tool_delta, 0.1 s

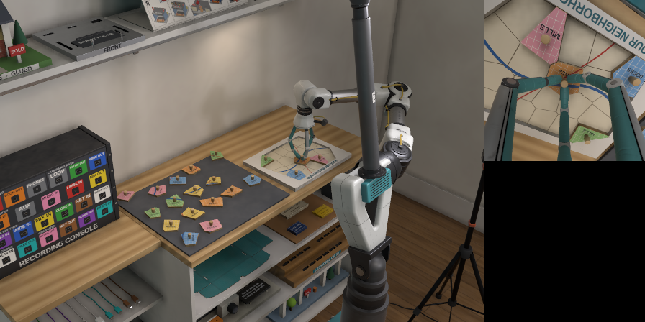R 246 1301 2117, 0 100 0, -73 0 -68, 9, tips 0 -11 199, 10 5 198, -9 5 199. Base. Camera 1332, 0 53 85, 100 0 0

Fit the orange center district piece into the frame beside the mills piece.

R500500501500500500502t500499500i501500500m498501500
